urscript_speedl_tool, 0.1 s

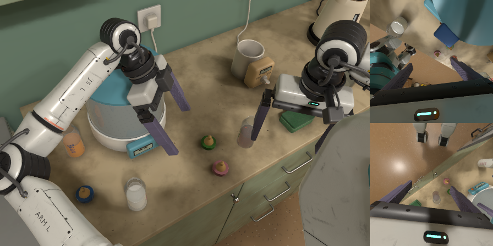R 252 558 377, 0 100 0, -97 0 23, 128. L 18 607 438, 45 88 -15, 21 6 98, 128. Camera 809, 4 80 60, 100 -6 0

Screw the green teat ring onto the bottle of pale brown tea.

speedl(in_tool([0.000, 0.000, 0.000, 0.00, 0.00, 0.00]), a=5) # right
rq_move(0) # right
speedl(in_tool([-0.109, 0.096, 0.086, 0.02, 0.52, -0.65]), a=5) # left
rq_move(0) # left
